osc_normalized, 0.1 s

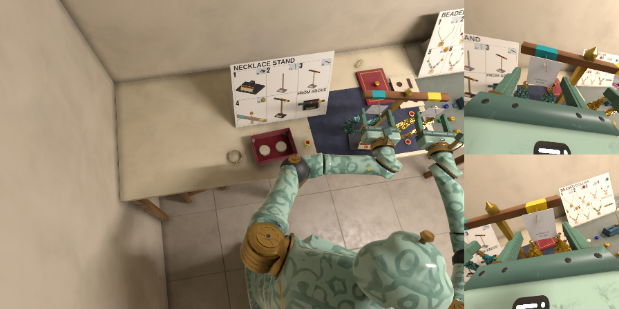R 693 -159 1128, 94 30 -15, 30 -95 -1, 80. L 636 23 1129, 93 31 -17, 32 -95 0, 80. Base. Camera -20 299 2109, 31 13 -94, 38 -93 0

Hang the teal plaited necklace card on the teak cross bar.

[0.000, 0.000, 0.000, 0.000, 0.000, 0.000, -0.45, -0.002, 0.000, -0.003, 0.000, 0.000, 0.000, -0.46, 0.000, 0.000, 0.000]
